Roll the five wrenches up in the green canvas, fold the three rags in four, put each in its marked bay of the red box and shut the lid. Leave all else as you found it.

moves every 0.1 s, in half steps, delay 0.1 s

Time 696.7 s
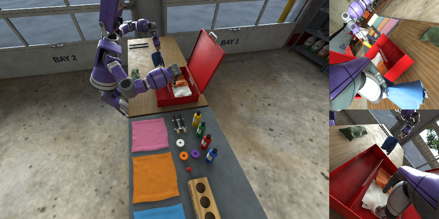C550 R517667452524597504482500598021t515522624i515572626m507543574r490540566e446633403 L482667581524597504483500598000t514460623i516445624m506455563r490456556e406630640

L520448486
L520448486
L520448486
L523452484e533480489
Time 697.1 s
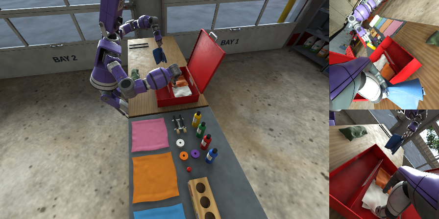C550 R517667452524597504482501598021t515522624i515572626m507543574r490540566e446633403 L487654578524597504483500598000t514460623i516445624m506455563r490456556e414628638

L531470470
L537488457
L543496451
L544500450501498497500
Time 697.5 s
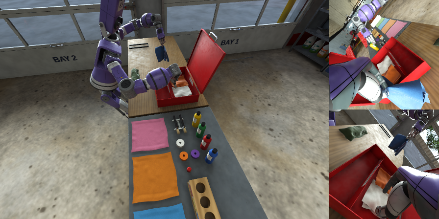C550 R517667452524597504482501598021t515522624i515572626m507543574r490540566e446633403 L494648570524597504483500598000t514460623i516445624m506455563r490456556e424625634

L542500449
L540498450t502492498i501507498
L541496452t502494499i501505499
L544498450
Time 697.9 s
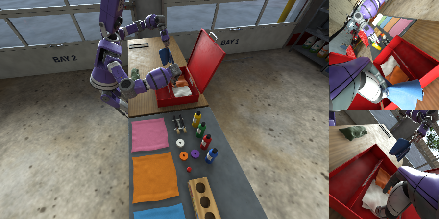C550 R517667452524597504482501598021t515522624i515572626m507543574r490540566e446633403 L504648559525597505482500598000t514460623i516445624m506455563r490456556e436625626

L543498448i501506498
L542498449t502492498i501507498e541488456
L543498451t502490497i501509497
L539500453t503488496i502512496
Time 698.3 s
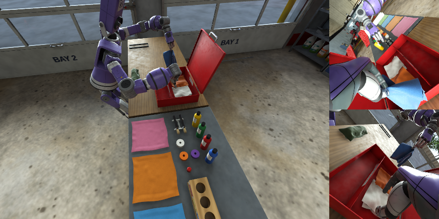C550 R517667452524597504482501598021t515522624i515572626m507543574r490540566e446633403 L513648548525597505482500598000t514459624i517444625m506455563r490456556e446624617

L534518463t503486495i502514495
L528532476t503484493i502516493
L522540482t503485494i502514494
L522542482t503491497i502508497
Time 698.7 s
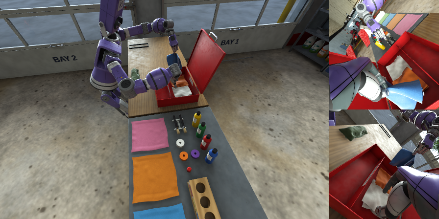C550 R517667452524597504482500598021t515522624i515572626m507543574r490540566e446633403 L521653541525597505482500598000t513459624i516445625m506455563r490456556e453624609

L524542481t502492498i501507498
L522540482
L513536487
L504530495502500499500i501508497
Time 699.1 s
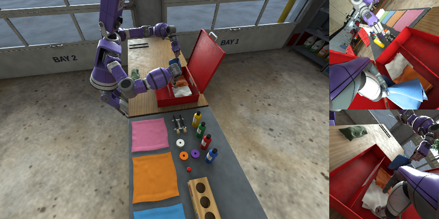C550 R517667452524597504482500598021t515522624i515572626m507543574r490540566e446633403 L525662537525597505482500598000t513459624i516445625m506455563r490456556e455629604

L501528497503500501500t502491497e502504499
L500526496503500501500
L501526497503500501500
L500524496
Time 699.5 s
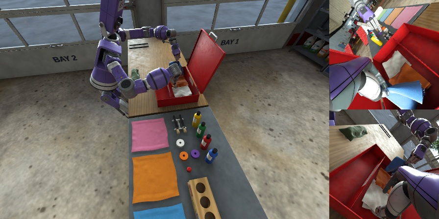C550 R517667452524597504482500598021t515522624i515572626m507543574r490540566e446633403 L526668536524597507482498598000t513459624i516445625m506455563r490456556e456631603

L501522490503500501500
L502518485
L503518482503500501500
L503518482
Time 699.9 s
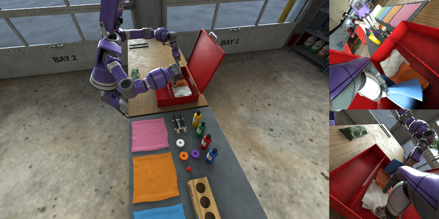C550 R517667452524597504482500598021t515522624i515572626m507543574r490540566e446633403 L526673534524597508482496598000t513459624i516445625m506455563r490456556e457633601

L503516482502500499500
L503516482504500500500
L505518478
L504518472503500501500
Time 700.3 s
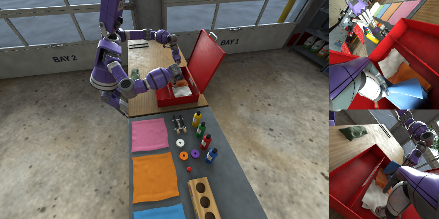C550 R517667452524597504482501598021t515522624i515572626m507543574r490540566e446633403 L527676530524597511482493598000t513459624i516445625m506455563r490456556e458634597

L504520472503500501500
L504520472504500500500
L504518472
L506518471503500501500
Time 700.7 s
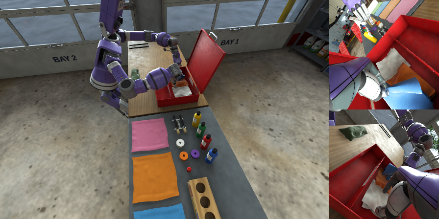C550 R517667452524597504482501598021t515522624i515572626m507543574r490540566e446633403 L528681524523596513482491598000t513459624i516445625m506455563r490456556e461635592

L505522474503500501500
L503524475504500500500
L503524475
L505524474502500499500
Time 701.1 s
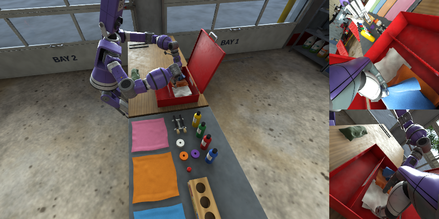C550 R517667452524597504482501598021t515522624i515572626m507543574r490540566e446633403 L529686518523596516482488598000t513459624i516445625m506455563r490456556e463637585

L504524476503500501500
L504524476504500500500
L503524475e505500469
L503524475503500501500e505500469
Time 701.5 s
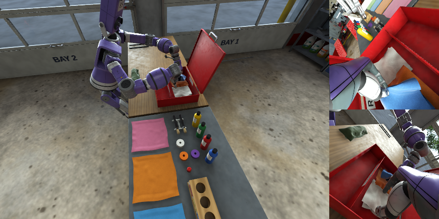C550 R517667452524597504482501598021t515522624i515572626m507543574r490540566e446633403 L530691513522596518482486597000t513459624i516445625m506455563r490456556e464639579

L503522477
L502522480503500501500
L506516482
L503520482502500499500
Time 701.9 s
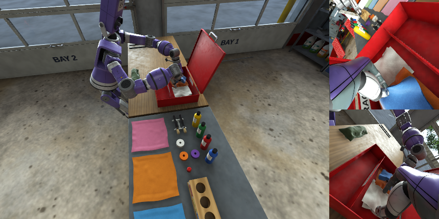C550 R517667452524597504482500598021t515522624i515572626m507543574r490540566e446633403 L531696508522596520482484597000t513459624i516445625m506455563r490456556e465640572

L503520482
L503518482502500499500
L503520482503500501500
L503520482
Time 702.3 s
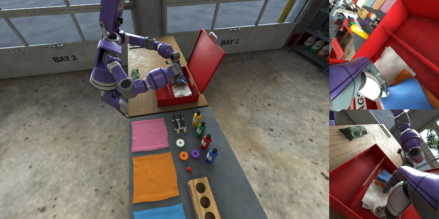C550 R517667452524597504482501598021t515522624i515572626m507543574r490540566e446633403 L532700504522595521482483597000t513459624i516445625m506455563r490456556e465641566

L503516482
L502512485502500499500
L503512486
L502514485503500501500
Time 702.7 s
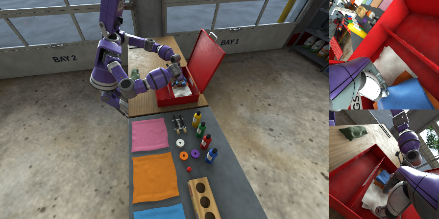C550 R517667452524597504482501598021t515522624i515572626m507543574r490540566e446633403 L532704500522595522482481597000t513459624i516445625m506455563r490456556e464643560

L503512486
L501512486
hold
hold
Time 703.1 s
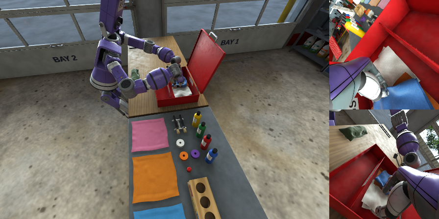C550 R517667452524597504482500598021t515522624i515572626m507543574r490540566e446633403 L533706497521595523482480596000t513459624i516444625m506455563r490456556e464643554

hold
hold
hold
L499492503503506493500
L496486505504510488500
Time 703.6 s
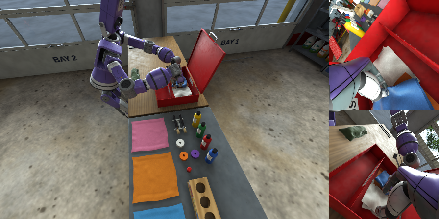C550 R517667452524597504482500598021t515522624i515572626m507543574r490540566e446633403 L533706497521595523482480596000t513459624i516444625m506455563r490456556e463643554

L492484507503510486500
L491484508503510486500
L492482507503510486500
L492482507503510486500
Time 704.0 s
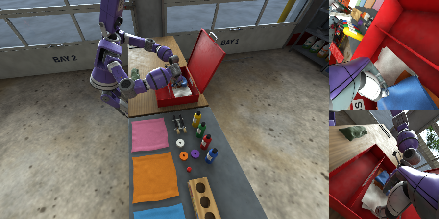C550 R517667452524597504482500598021t515522624i515572626m507543574r490540566e446633403 L532703499533591524487479597000t513459624i516445625m506455563r490456556e464643562

L492484507503510486500e502486531
L492484507503510486500
L494482509503510486500
L491484508503510486500
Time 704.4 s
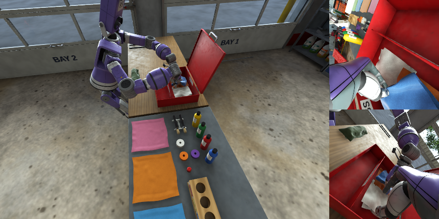C550 R517667452524597504482500598021t515522624i515572626m507543574r490540566e446633403 L531699500545586524493477597000t513459624i516445625m506455563r490456556e465640569

L492484507503510486500
L492486507503508489500
L495492503503506493500
L499496503501502497500
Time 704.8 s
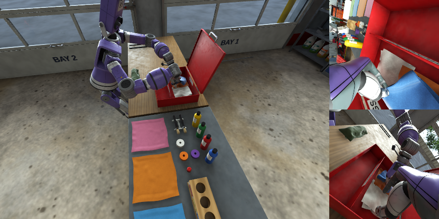C550 R517667452524597504482500598021t515522624i515572626m507543574r490540566e446633403 L529695502555581522497475597000t513459624i516445625m506455563r490456556e464639575

L500500500
hold
hold
hold
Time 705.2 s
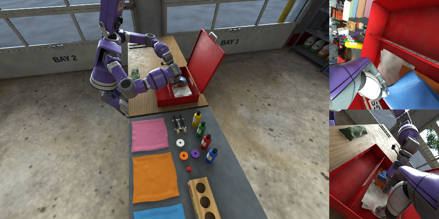C550 R517667452524597504482500598021t515522624i515572626m507543574r490540566e446633403 L529695502556580522498475597000t513459624i516445625m506455563r490456556e464638576

L497504499503500501500
L496510500
L496512500502498503500
L494512501502498503500
L494512501504500502500
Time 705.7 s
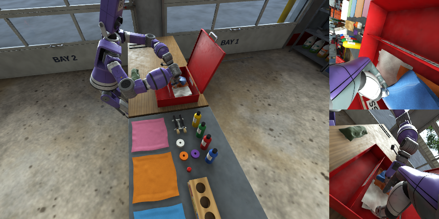C550 R517667452524597504482500598021t515522624i515572626m507543574r490540566e446633403 L528697502555580524497473596000t513459624i516445625m506455563r490456556e464639575

L494512501504500502500
L496512500502498503500
L496512500503498505500
L497514499502496508500
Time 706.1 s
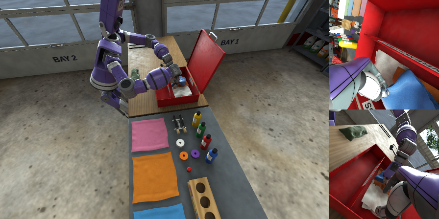C550 R517667452524597504482500598021t515522624i515572626m507543574r490540566e446633403 L527699502553581526497471596000t513459624i516445625m506455563r490456556e464640574

L498514497500492512500
L500514496500492512500
L501514497500492512500
L500514496498492513500
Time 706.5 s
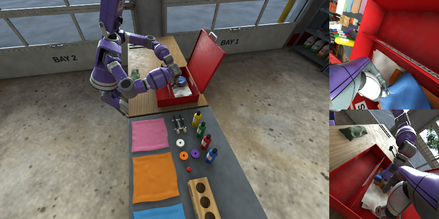C550 R517667452524597504482500598021t515522624i515572626m507543574r490540566e446633403 L526702502545584529495470595000t513459624i516445625m506455563r490456556e464641571

L500512496499492510500
L499508498500496507500
hold
hold
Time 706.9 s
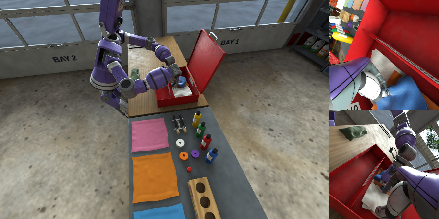C550 R517667452524597504482500598021t515522624i515572626m507543574r490540566e446633403 L526705501537588530493470595000t513459624i516445625m506455563r490456556e464642567

L500500500
hold
L501502497
L500506496
L499506494
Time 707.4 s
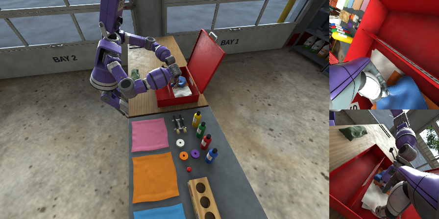C550 R517667452524597504482500598021t515522624i515572626m507543574r490540566e446633403 L526705501537588530493470595000t513459624i516445625m506455563r490456556e464642567

L499506494
L499506494
L499506494
hold
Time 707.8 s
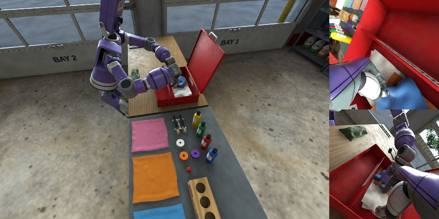C550 R517667452524597504482500598021t515522624i515572626m507543574r490540566e446633403 L526707500537588530493470595000t513459624i516445625m506455563r490456556e464643565

L499500498
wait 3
Lt502494498i501507498m500500502r500501502
Lt502499499i501503499m500500504r500501505
Lt502506500i500497500m500501509r500503507
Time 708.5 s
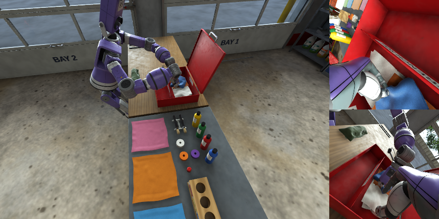C550 R517667452524597504482500598021t515522624i515572626m507543574r490540566e446633403 L525707499537588530493470595000t513459624i516444625m506455563r490457556e464643565

Lt501506500i499496500m500501505r500501506
Lt501506501i499495501r500501505
Lm500500502r500501504
Lt500503500i499497500r500501502
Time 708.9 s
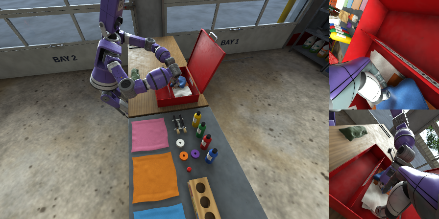C550 R517667452524597504482500598021t515522624i515572626m507543574r490540566e446633403 L525707499537588530493470595001t515465624i516441625m507456570r490459564e464643565

Li500498500m500500502
Lm500500502
Lt500501500i500499500
Lt500503500i499497500
Lm500500501
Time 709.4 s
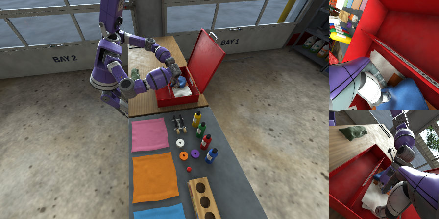C550 R517667452524597504482500598021t515522624i515572626m507543574r490540566e446633403 L525707499537588530493470595005t515468624i516439626m507456573r490460566e464643565

hold
hold
Lt500503500i500496500
hold
hold
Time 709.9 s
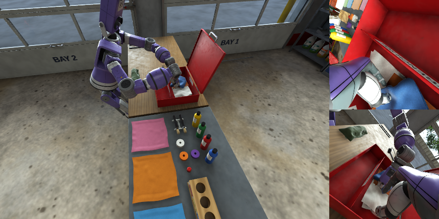C550 R517667452524597504482500598021t515522624i515572626m507543574r490540566e446633403 L525707499537588530493470595010t515471624i515435626m507456574r490460566e464643565

Li500499500
L500498496i500499500
L499496491t501501500
L498494489499500498500
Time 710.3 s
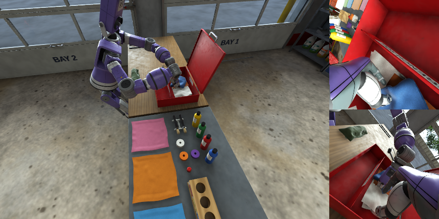C550 R517667452524597504482500598021t515522624i515572626m507543574r490540566e446633403 L525707499537588530493470595014t515473624i515433626m507456574r490460566e464643565

L498494489t500502500i500499500
L498494489
L498494489i500499500
L497486490498498501500t500501500i500499500e503486498
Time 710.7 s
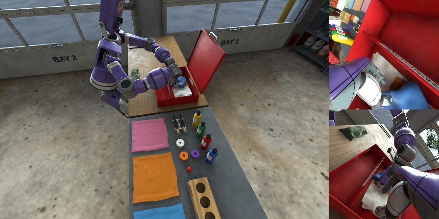C550 R517667452524597504482500598021t515522624i515572626m507543574r490540566e446633403 L525705496537588530493471595016t515475624i515431626m507456574r490460566e464643563

L494476494497498502500
L493472497497500502500
L495470496496500500500t500501500i500499500
L494470494496500500500
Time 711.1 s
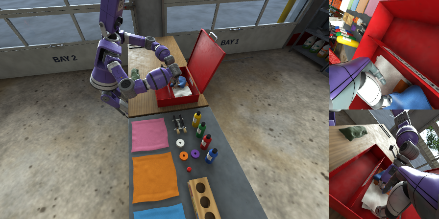C550 R517667452524597504482500598021t515522624i515572626m507543574r490540566e446633403 L524700495536589528492473596017t515476624i515431626m507456574r490460566e465640564

L494470494497500502500
L490468499495500503500
L483466506493498504500t500501500i499499499
L479466508491498505500
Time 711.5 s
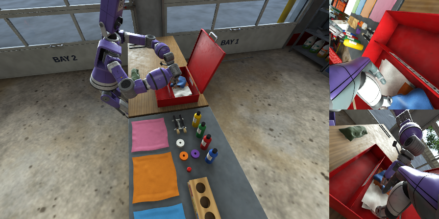C550 R517667452524597504482500598021t515522624i515572626m507543574r490540566e446633403 L522693494535590525492476597018t515477624i515430626m507456574r490460566e465637566

L479466508493498504500i500499500
L479466508494500506500
L481466507494500506500t500501500i500499500
L481466507494498506500
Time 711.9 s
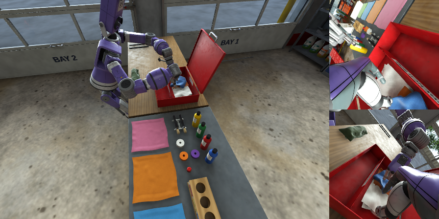C550 R517667452524597504482500598021t515522624i515572626m507543574r490540566e446633403 L517686496532593520492481598019t515477624i515429625m507456574r490460566e465635573

L479468508493498504500e498484524
L487478506495500503500
hold
hold
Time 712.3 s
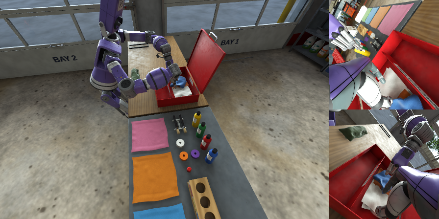C550 R517667452524597504482500598021t515522624i515572626m507543574r490540566e446633403 L513680497529594516492485599020t515478624i515428625m507456574r490460566e465632578

hold
hold
Rt500497501i500504501
Rt500488502i499513502
Rt500477501i500522500
